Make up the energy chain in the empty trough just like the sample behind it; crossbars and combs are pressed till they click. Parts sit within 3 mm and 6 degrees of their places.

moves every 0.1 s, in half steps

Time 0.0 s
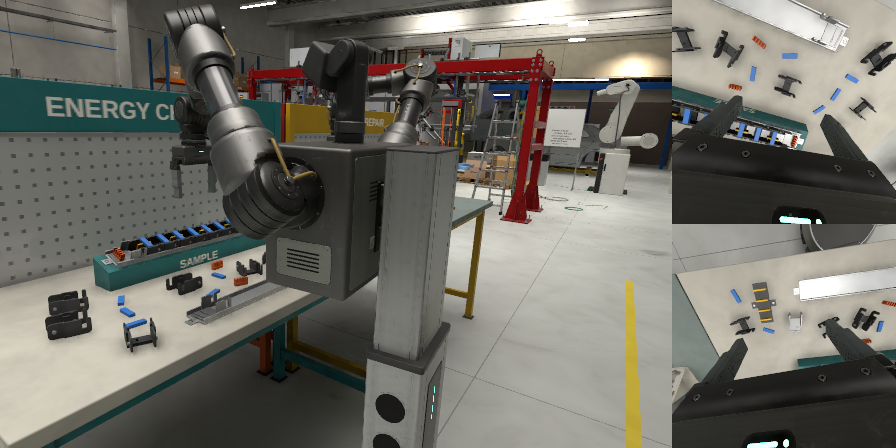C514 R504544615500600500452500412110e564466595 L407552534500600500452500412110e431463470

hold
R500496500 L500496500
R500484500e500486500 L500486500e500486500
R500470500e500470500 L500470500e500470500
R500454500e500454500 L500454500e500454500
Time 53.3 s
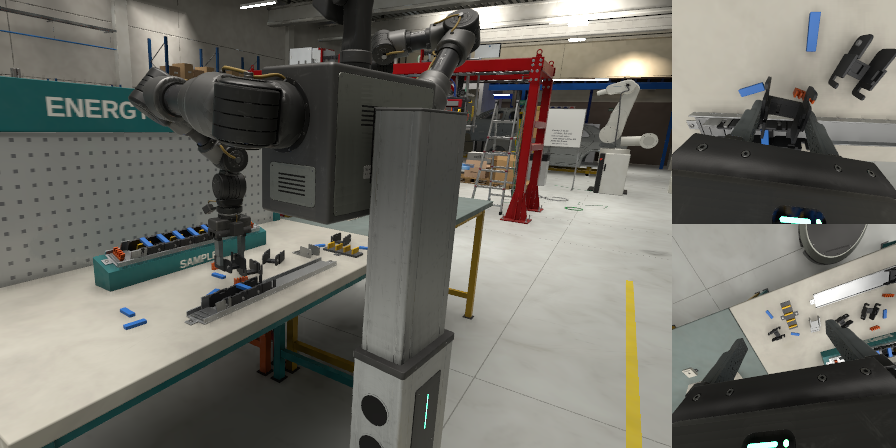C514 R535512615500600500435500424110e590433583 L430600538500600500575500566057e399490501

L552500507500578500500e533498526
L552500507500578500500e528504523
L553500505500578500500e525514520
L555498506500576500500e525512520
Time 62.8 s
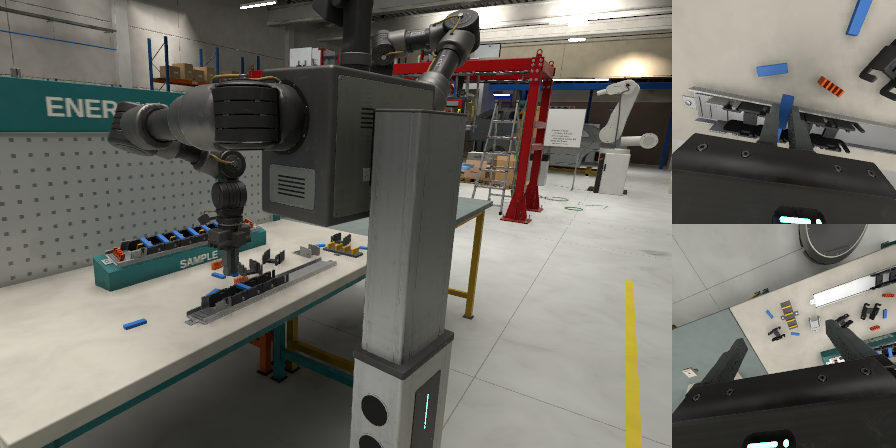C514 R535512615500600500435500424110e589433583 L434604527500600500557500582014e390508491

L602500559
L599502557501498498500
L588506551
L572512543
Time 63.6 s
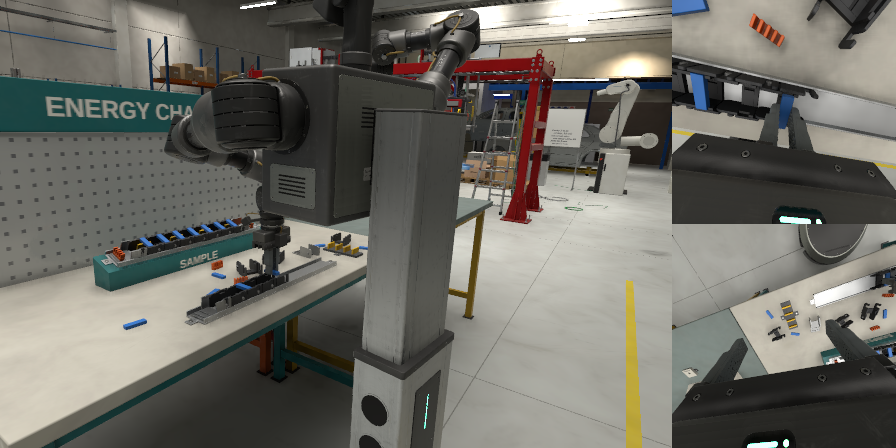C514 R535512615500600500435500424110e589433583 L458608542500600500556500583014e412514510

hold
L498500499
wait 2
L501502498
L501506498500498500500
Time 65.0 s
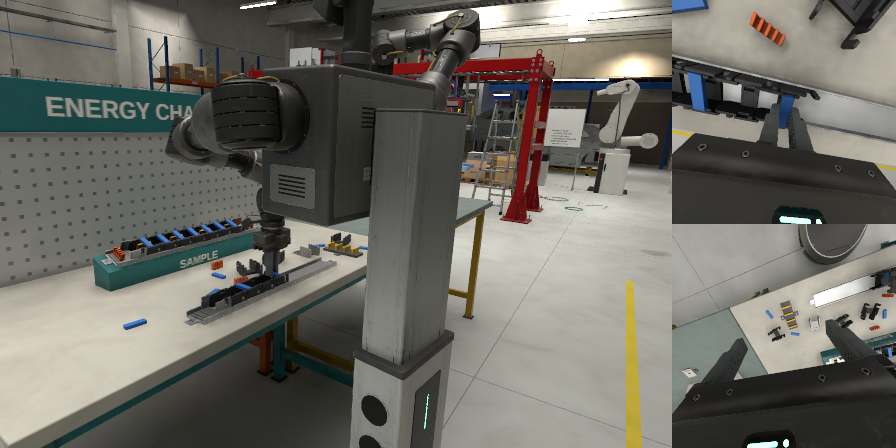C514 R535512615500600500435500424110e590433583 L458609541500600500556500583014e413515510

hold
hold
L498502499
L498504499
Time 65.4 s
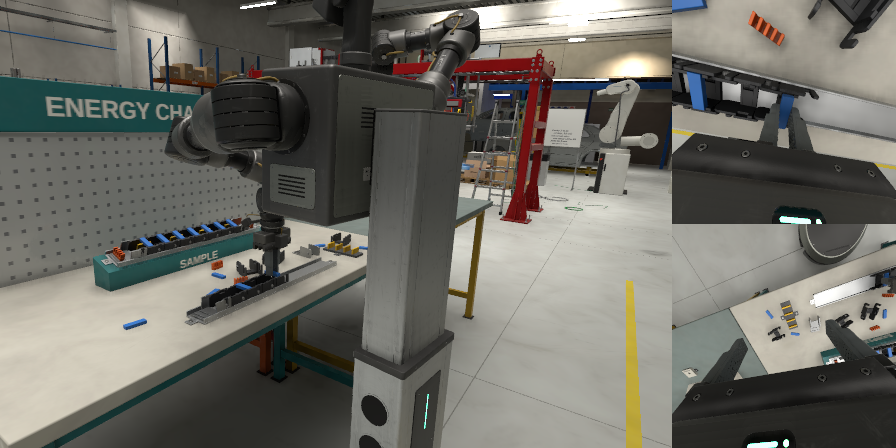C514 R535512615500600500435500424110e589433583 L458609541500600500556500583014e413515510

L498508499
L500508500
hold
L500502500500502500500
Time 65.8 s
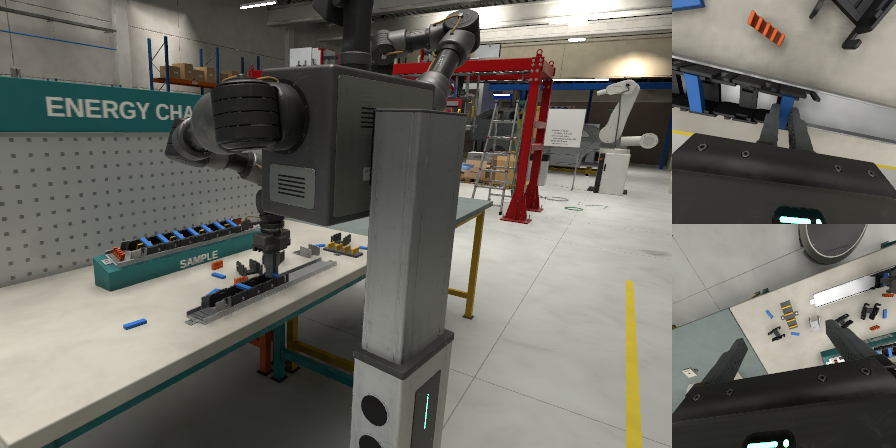C514 R535512615500600500435500424110e590433583 L458610542500600500556500583014e413516510

hold
hold
L500506500
L500514500
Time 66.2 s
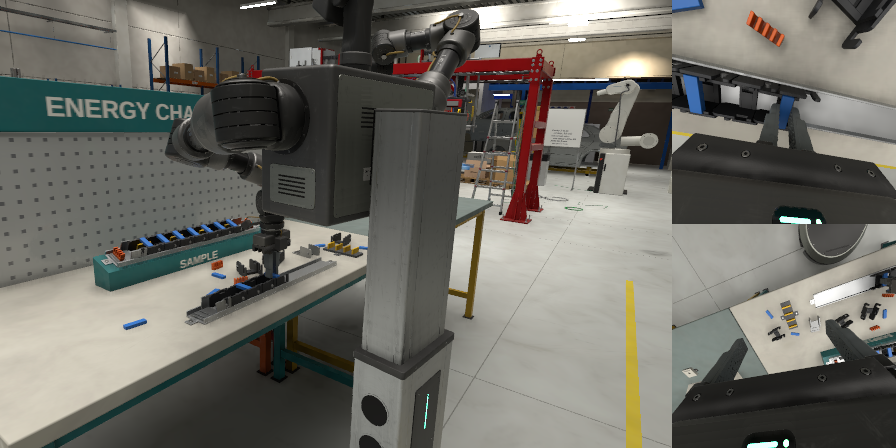C514 R535512615500600500435500424110e590433583 L457611542500600500556500583014e413516510

L501518498
L501522498
hold
hold
L500514500
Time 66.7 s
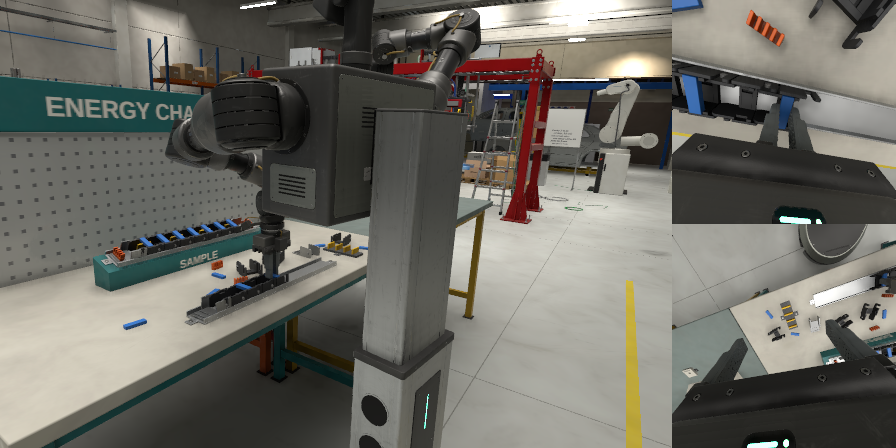C514 R535512614500600500435500424110e590433583 L458611541500600501556500583014e413516510

L500506500
L500500500
L500496500
hold
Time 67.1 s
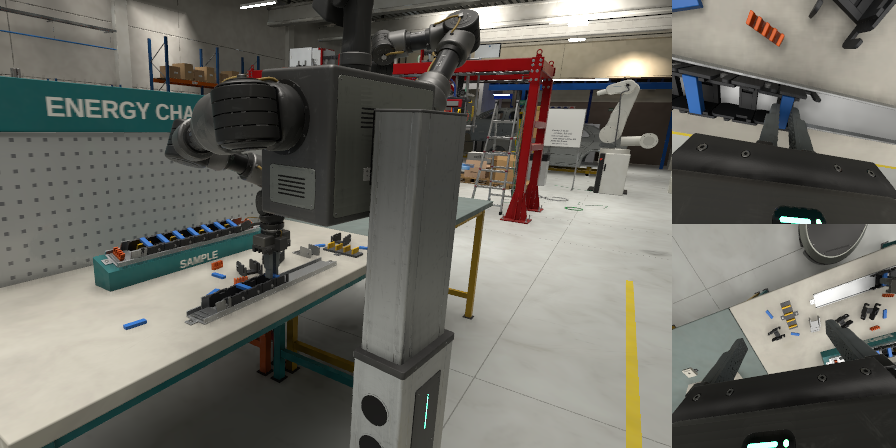C514 R535512615500600500435500424110e589433583 L457611542500600500556500583014e413516510

L501496498
hold
hold
L500498500
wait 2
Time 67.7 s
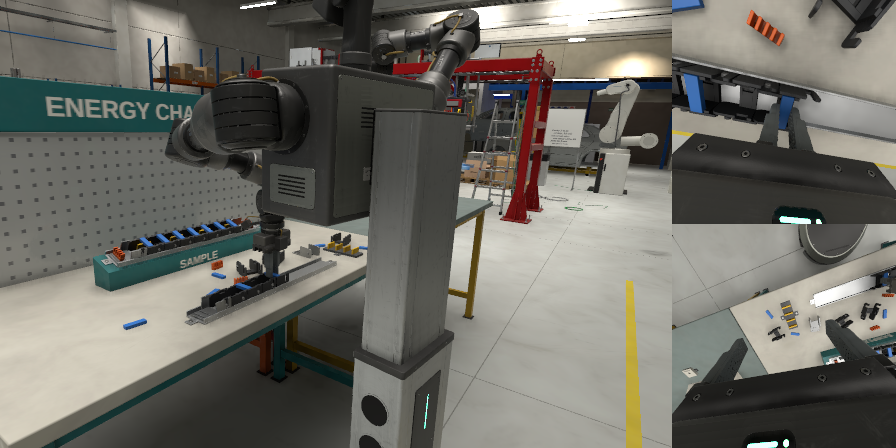C514 R535512615500600500435500424110e590433583 L458610541500600500556500583014e413516510

hold
L500498500
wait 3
L500504500
L500506500
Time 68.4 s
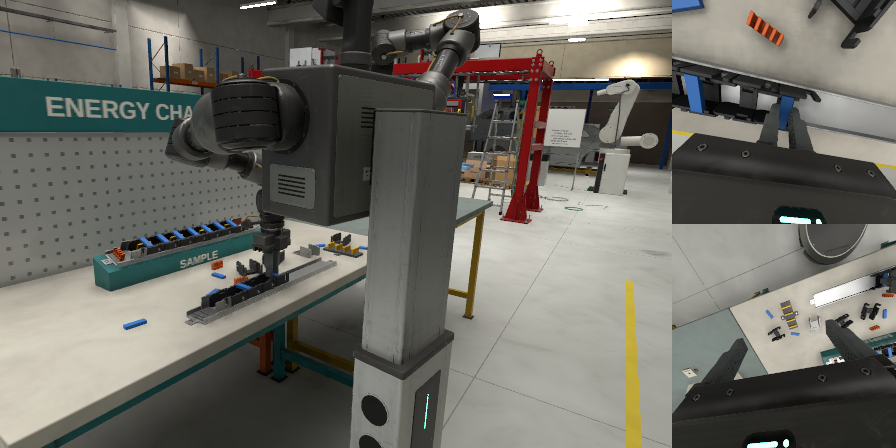C514 R535512615500600500435500424110e589433583 L458611542500600500556500583014e413516510

L501506498
L500502500500500500510
hold
hold
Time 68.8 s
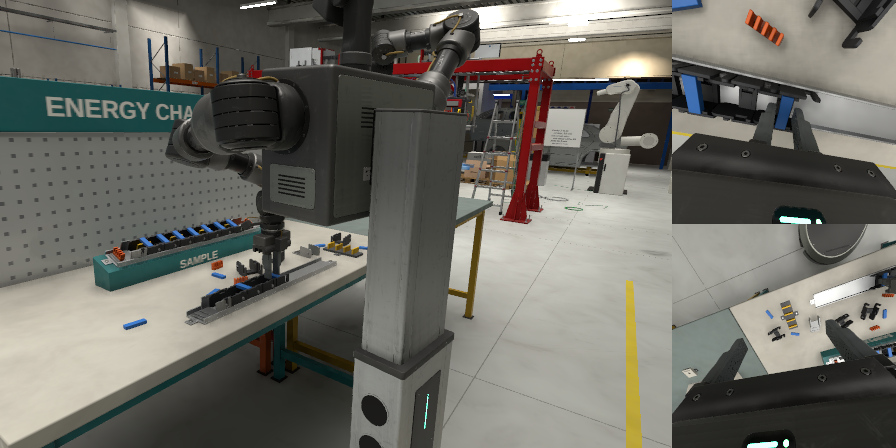C514 R535512615500600500435500424110e590433583 L458611542500600500556500583024e413516510

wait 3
L497482498500492500500
L491464499500482500507
L476462504500462500500
L461474506500444500500e474472488
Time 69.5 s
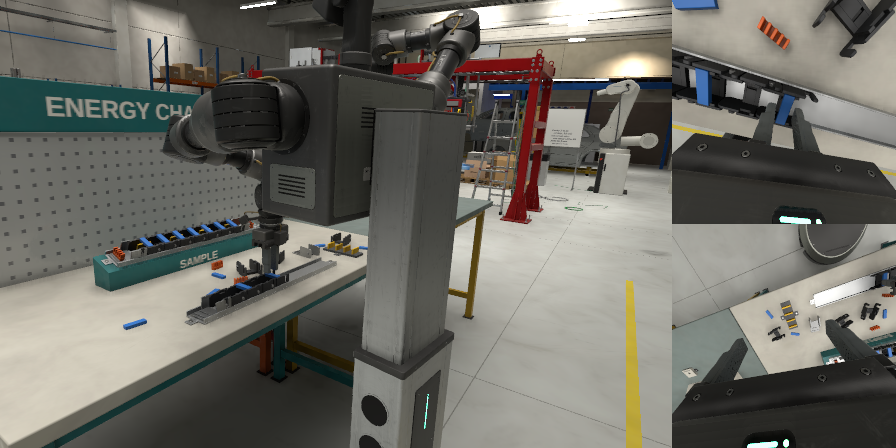C514 R535512615500600500435500424110e590433583 L456606542500600500547500588030e411514509

L450488509500430500500e476472490
L447492509500426500500e474480486
L450498509498424499500
L451500510500424500500
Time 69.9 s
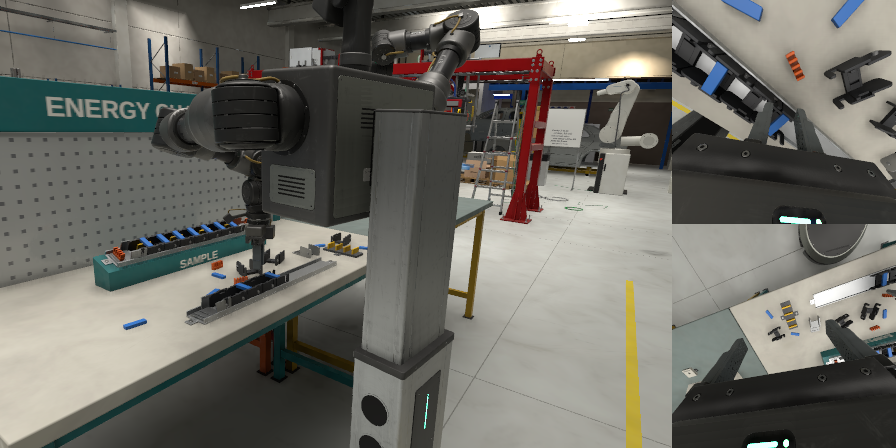C514 R535512615500600500435500424110e589433583 L446604543500600500501500600031e406510506

L450504509500424500500e477494483
L451506510500426500500e481492486
L454512509500434500500e484500488
L465522506500446500500
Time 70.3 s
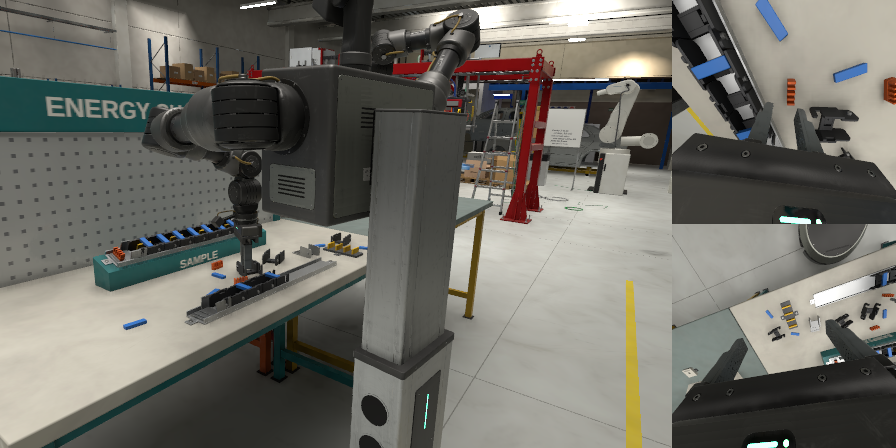C514 R535512615500600500435500424110e590433583 L437605545500600500454500589031e402511503

L476528504500464500500
L489528503500480500500
L498520499
hold
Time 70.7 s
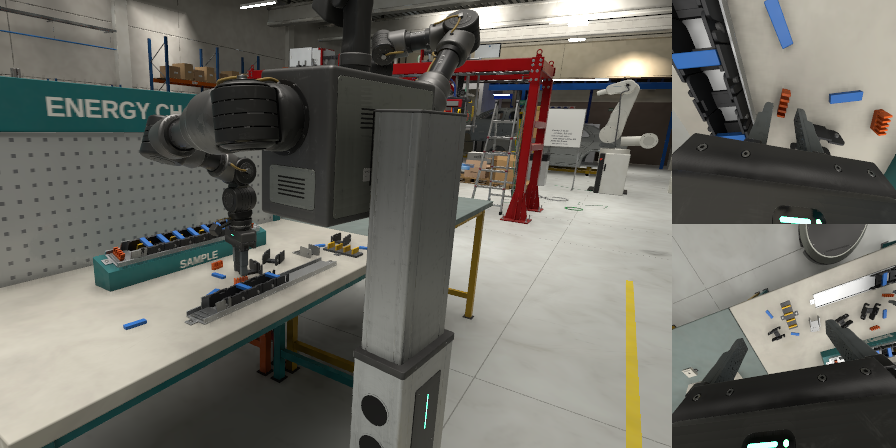C514 R535512615500600500435500424110e589433582 L434611545500600500439500579031e402515502

hold
hold
hold
L500516500
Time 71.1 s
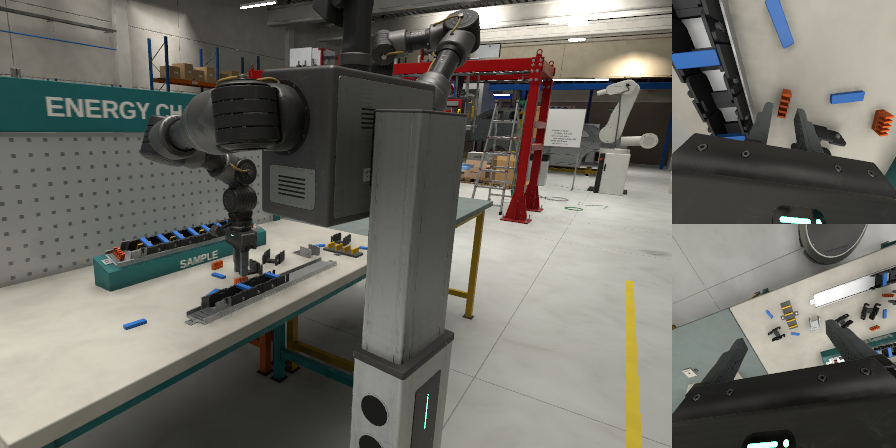C514 R535512615500600500435500424110e589433582 L434611545500600500439500580031e402515502

L500530500
L501538498
L500532500
L500524500
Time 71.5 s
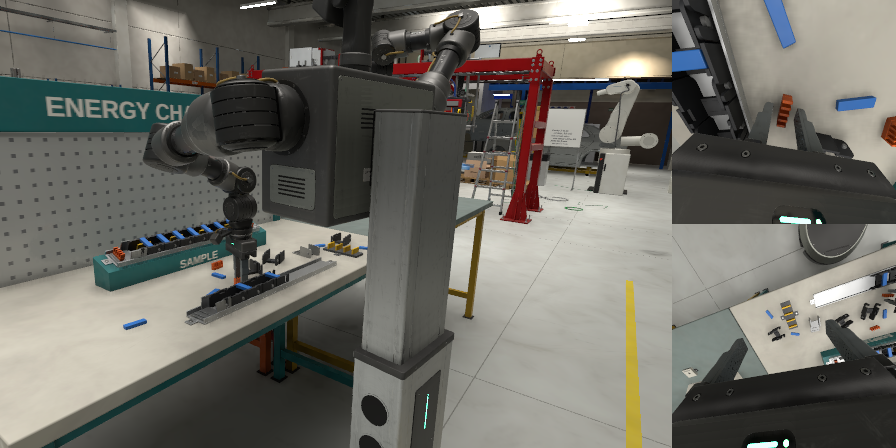C514 R535512615500600500435500424110e589433583 L434617546500600500440500580031e403519502

L500516500
hold
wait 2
L500500500500500500469
hold
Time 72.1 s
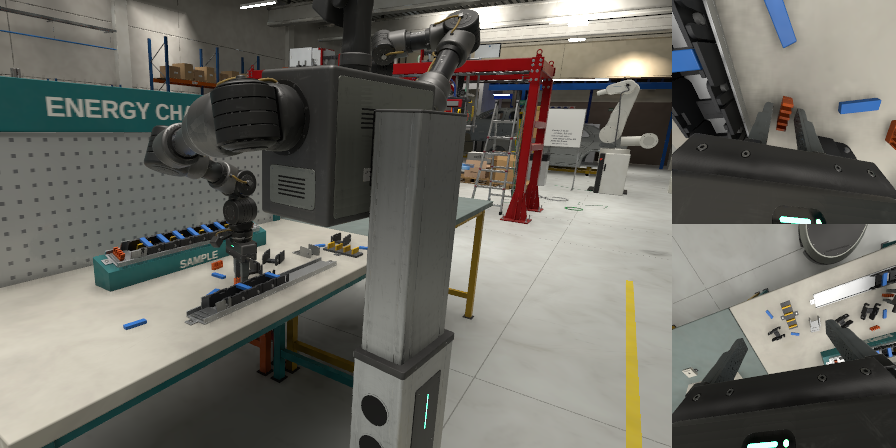C514 R535512615500600500435500424110e589433582 L434619545500600500440500580031e404521502

hold
hold
hold
hold
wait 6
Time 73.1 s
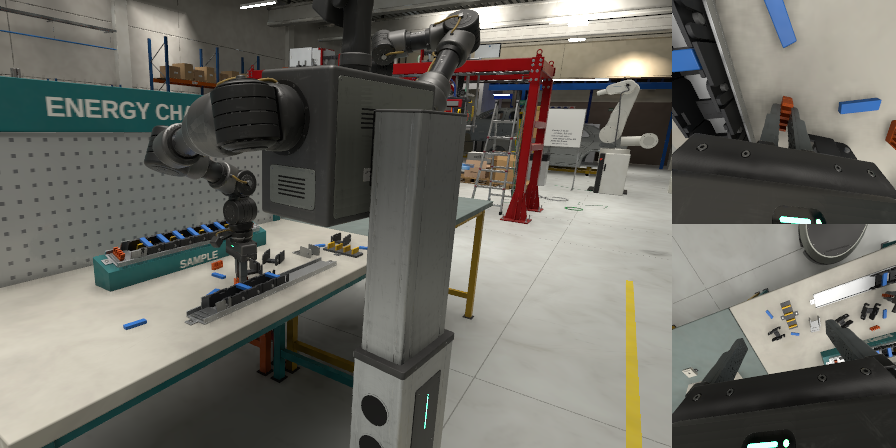C514 R535512615500600500435500424110e589433583 L434619546500600500440500580012e404521502

L499478497500502500500
L499452494500506500500
L493428474502524501500
L488426448500542500500
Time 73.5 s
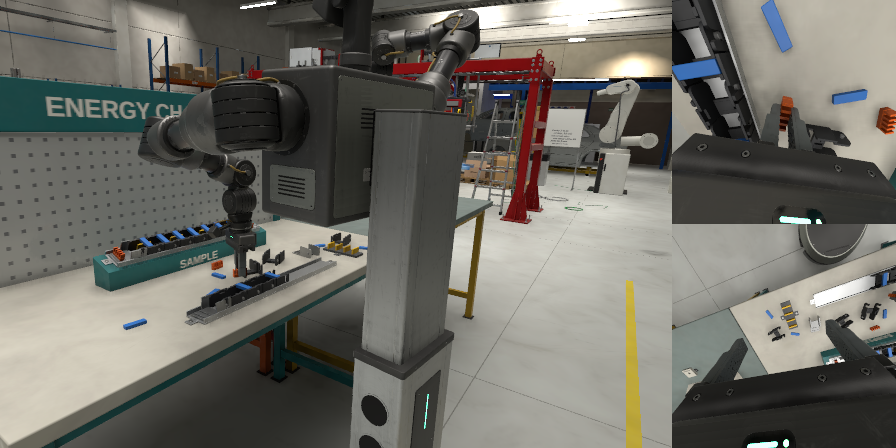C514 R535512615500600500435500424110e589433583 L434610543500600501447499585012e401516501

L481442414500560500500
L476466392498570499500e438456444
L473488381498574499500
L470496382498576499500
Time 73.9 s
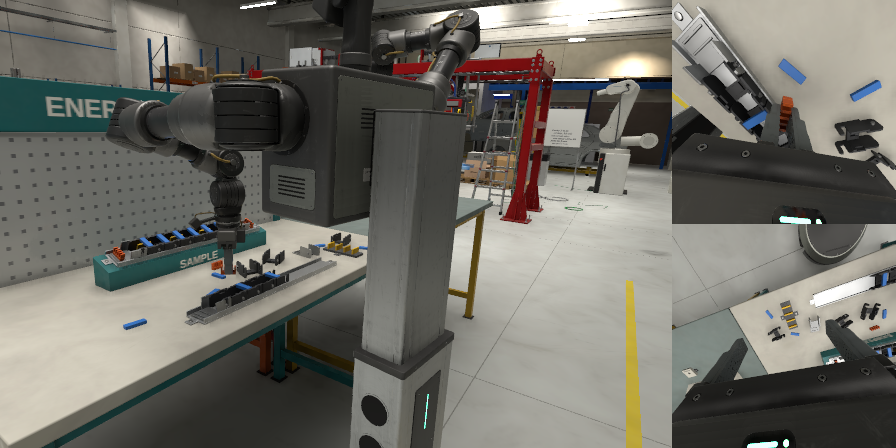C514 R535512615500600500435500424110e589433583 L430603526500600501483499599012e389507491

L473500381498576499500
L472502383500576500500
L473506381500572500500
L474510387500564500500
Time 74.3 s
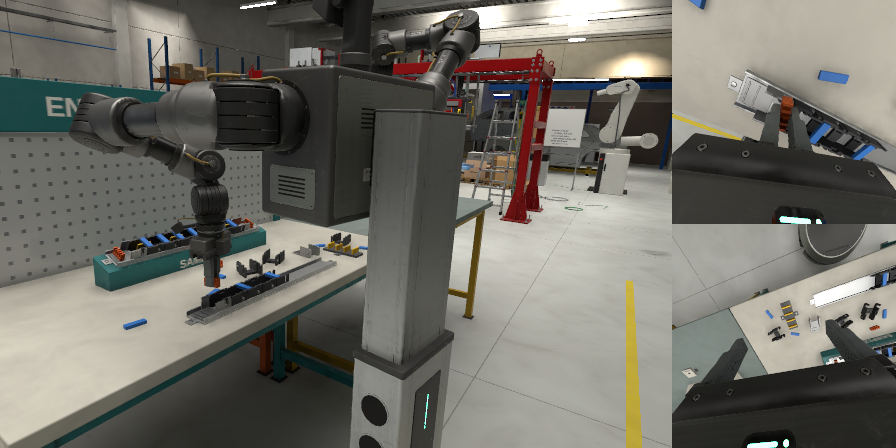C514 R535512615500600500435500424110e589433583 L425604501500600501538499593012e379506476

L478526408497550501500e469520436
L484540435497536501500e481528455
L491546469499520502500
L497540489500508500500
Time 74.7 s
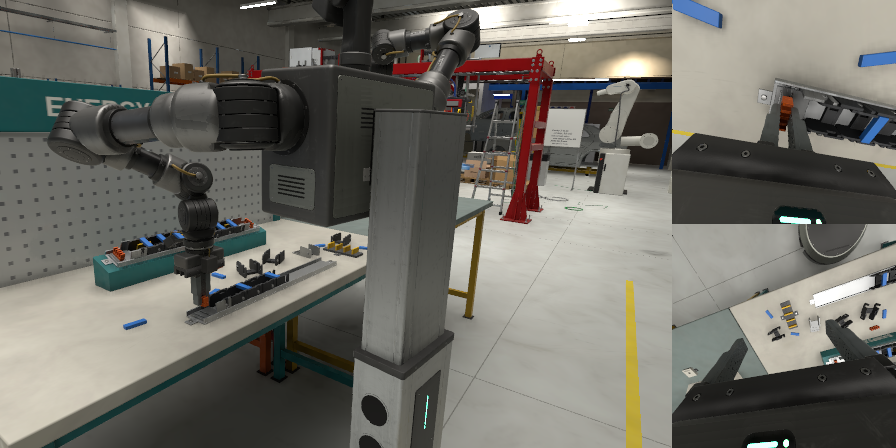C514 R535512615500600500435500424110e590433583 L422611490500600500557500582012e375511466

L500524500
L500510500
hold
hold
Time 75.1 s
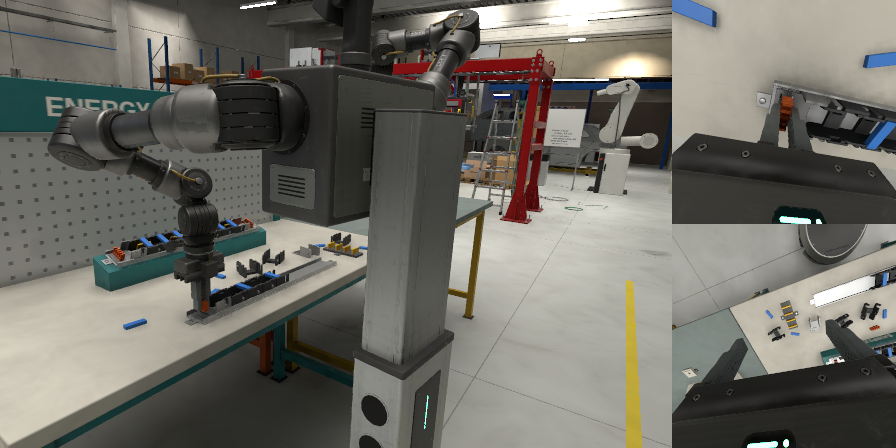C514 R535512615500600500435500424110e590433583 L422613490500600500557500582012e375513465

L503506499500498500500
L504510500
L504512498
L501510498
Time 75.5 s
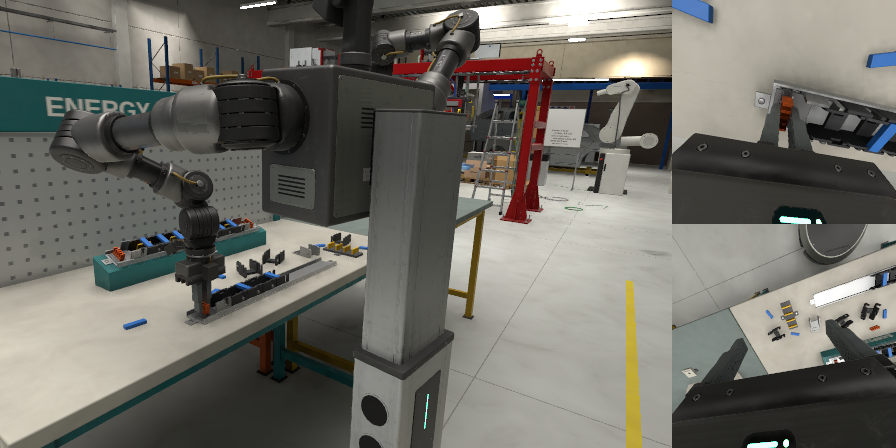C514 R535512615500600500435500424110e589433583 L423615490500600500556500583012e375515465

L501508498
L500506500
hold
hold
hold
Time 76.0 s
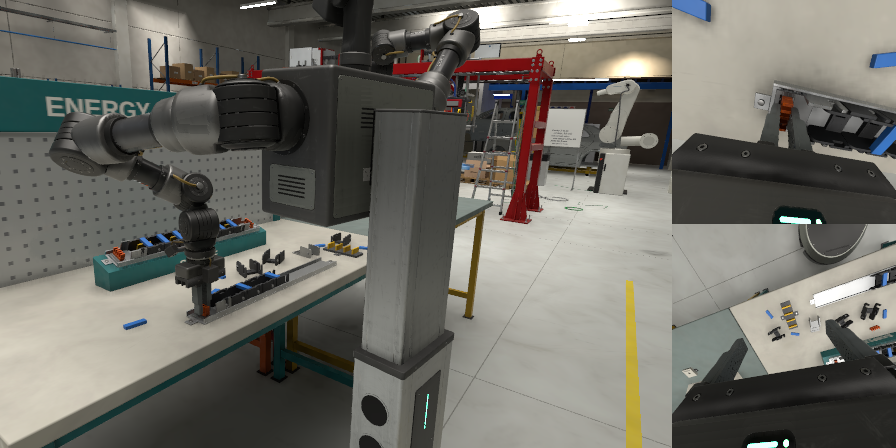C514 R535512615500600500435500424110e589433583 L423616490500600500556500583012e375516465

L500500500
L499502502
L499508502
L500512500
L500516500
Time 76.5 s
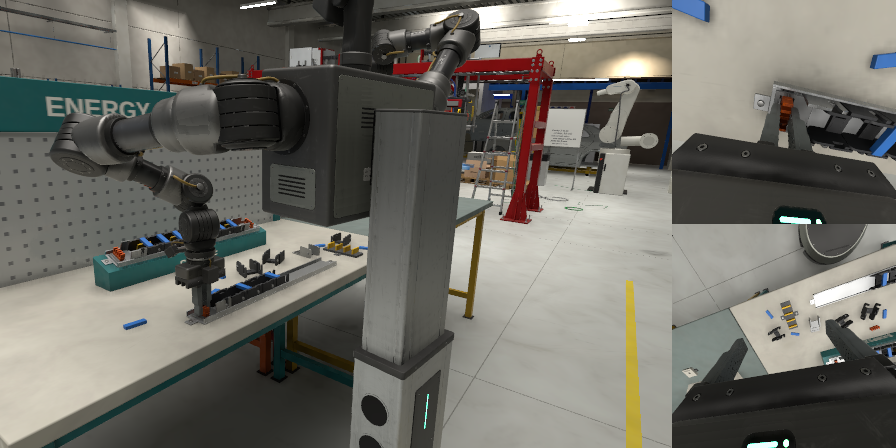C514 R535512615500600500435500424110e589433583 L423616490500600500556500583012e375516465

L500520500
L500520500
hold
hold
L500514500
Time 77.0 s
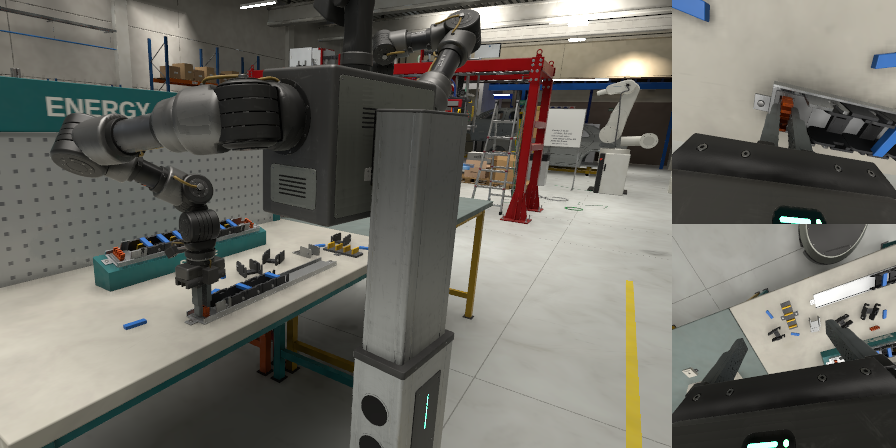C514 R536512614500600500435500424110e589433583 L423616490500600500556500583012e375517465

L500510500
L500506500
L500504500
L500502500
L499500502
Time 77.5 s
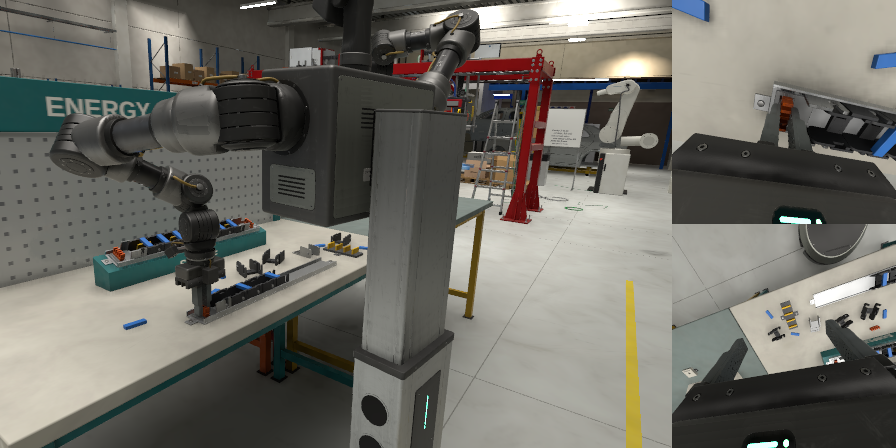C514 R535512615500600500435500424110e589433583 L423616490500600500556500583012e375517465

L499498502
L501496503
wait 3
L500498500
L500500500500500500510
hold
hold
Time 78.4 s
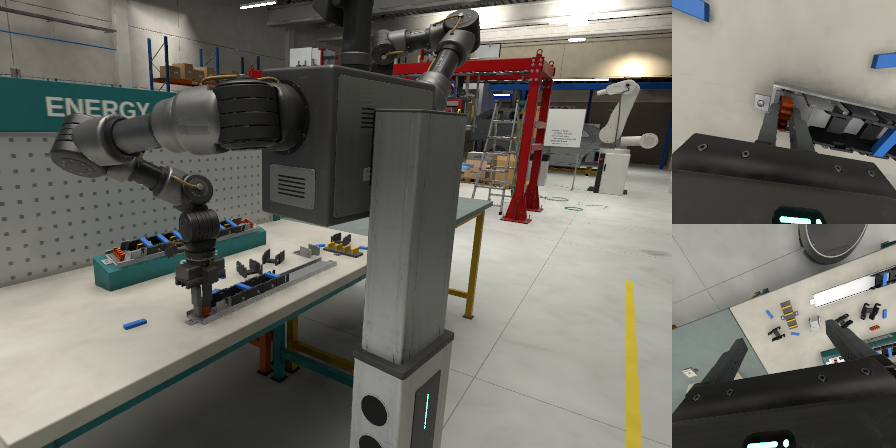C514 R535512615500600500435500424110e589433583 L423616490500600500556500583022e376517465

L500500500
hold
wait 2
R506502502
R513508506501502503500
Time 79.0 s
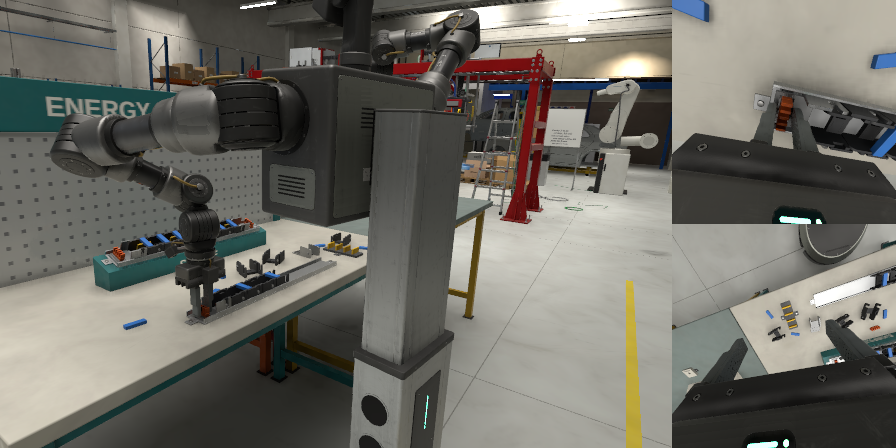C514 R536512615500600500435500424110e590433583 L423616490500600500556500583022e376517465

R522514509498502506500
R529520514499502509500
R537528516499504509500 L502500501
R543538518500504512500e552546500
